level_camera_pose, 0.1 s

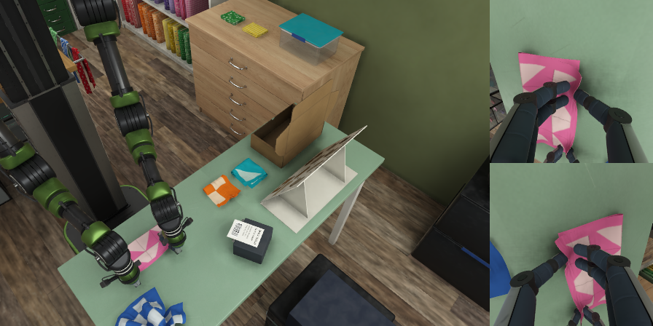R -363 1181 488, -17 93 32, -60 -36 71, 8, tips 0 -13 146, 12 12 147, -12 12 147. L -248 1181 599, -30 93 21, 65 36 -67, 5, tips 0 12 145, 12 -10 147, -12 -10 146. Base. Camera 1204, 2 77 64, 100 -2 0
R409795372483593532440464571008t500500500i500500500m500500500 L438795400470593521565536433005t500500500i500500500m500500500 B500500500

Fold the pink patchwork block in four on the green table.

R413795368491597523437477574015t500497500i500505500m500503500 L442795396479597512568524430016t500505500i500496500m500496500
